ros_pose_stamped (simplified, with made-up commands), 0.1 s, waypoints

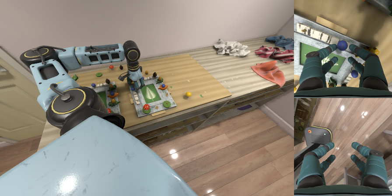R 308 -398 970, 0 0 -100, 19 -98 0, 40, tips 18 -28 131, 19 28 131, -19 28 131, -19 -28 131. L 342 398 905, 0 0 -100, 6 100 0, 28, tips 18 22 131, 19 -22 131, -19 -21 131, -19 21 131. Base. Head 46 53. Camera 103 53 1344, 41 43 -80, 72 -69 0
right_pose: {position: {x: 0.3078, y: -0.3979, z: 0.9700}, orientation: {x: -0.996, y: -0.093, z: -0.002, w: 0.000}}
right_gripper: {position: 0.0399}
right_thumb: {thumb_x: 0.0183, thumb_y: -0.0280, thumb_z: 0.1310}
right_index: {index_x: 0.0186, index_y: 0.0281, index_z: 0.1307}
right_middle: {middle_x: -0.0186, middle_y: 0.0283, middle_z: 0.1310}
right_ring: {ring_x: -0.0186, ring_y: -0.0283, ring_z: 0.1310}
left_pose: {position: {x: 0.3421, y: 0.3983, z: 0.9045}, orientation: {x: 0.029, y: 1.000, z: -0.001, w: 0.000}}
left_gripper: {position: 0.0275}
left_thumb: {thumb_x: 0.0183, thumb_y: 0.0220, thumb_z: 0.1312}
left_index: {index_x: 0.0186, index_y: -0.0218, index_z: 0.1311}
left_middle: {middle_x: -0.0186, middle_y: -0.0209, middle_z: 0.1308}
left_ring: {ring_x: -0.0186, ring_y: 0.0208, ring_z: 0.1307}
base: {forward: 0.0000, left: 0.0000, turn_left: 0.000}
head: {pan: 0.804, tilt: 0.929}

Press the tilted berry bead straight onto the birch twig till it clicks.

right_pose: {position: {x: 0.3084, y: -0.3978, z: 0.9698}, orientation: {x: -0.995, y: -0.098, z: -0.002, w: 0.000}}
right_gripper: {position: 0.0392}
right_thumb: {thumb_x: 0.0183, thumb_y: -0.0278, thumb_z: 0.1311}
right_index: {index_x: 0.0186, index_y: 0.0282, index_z: 0.1306}
right_middle: {middle_x: -0.0186, middle_y: 0.0284, middle_z: 0.1309}
right_ring: {ring_x: -0.0186, ring_y: -0.0284, ring_z: 0.1309}
left_pose: {position: {x: 0.3422, y: 0.3981, z: 0.9046}, orientation: {x: 0.033, y: 0.999, z: -0.001, w: -0.001}}
left_gripper: {position: 0.0309}
left_thumb: {thumb_x: 0.0183, thumb_y: 0.0228, thumb_z: 0.1312}
left_index: {index_x: 0.0186, index_y: -0.0230, index_z: 0.1310}
left_middle: {middle_x: -0.0186, middle_y: -0.0221, middle_z: 0.1307}
left_ring: {ring_x: -0.0186, ring_y: 0.0221, ring_z: 0.1307}
base: {forward: 0.0000, left: -0.0001, turn_left: 0.000}
head: {pan: 0.786, tilt: 0.929}
